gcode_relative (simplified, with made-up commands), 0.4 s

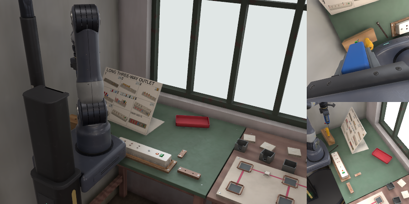R 272 229 275, 0 -1 -100, -6 -100 1, 42. Base. Camera -794 -747 882, 78 43 -45, 49 -87 3

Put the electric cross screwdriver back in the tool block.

G91 G1 X-28.3 Y37.0 Z-25.9 A-0.5 B-0.1 C6.5 S33.3
